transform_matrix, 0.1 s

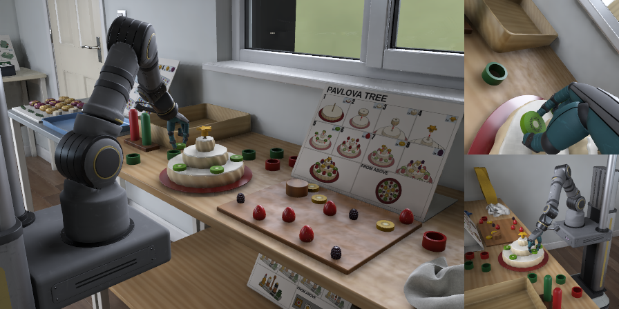R 479 294 93, 0 0 -100, 99 16 0, 18, tips 13 19 104, 13 60 105, 5 38 54. Base. Camera -300 -832 515, 63 71 -32, 75 -67 -1
matrix: -0.158 0.987 0.000 0.479 0.987 0.158 -0.003 0.294 -0.003 -0.001 -1.000 0.093; gripper: 0.018; thumb: 0.013 0.019 0.104; index: 0.013 0.060 0.105; middle: 0.005 0.038 0.054
base: 0.000 0.000 0.000

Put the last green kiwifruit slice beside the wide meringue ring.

matrix: -0.175 0.985 0.000 0.479 0.985 0.175 -0.005 0.294 -0.004 -0.001 -1.000 0.066; gripper: 0.003; thumb: 0.013 0.025 0.103; index: 0.014 0.055 0.104; middle: 0.005 0.037 0.054
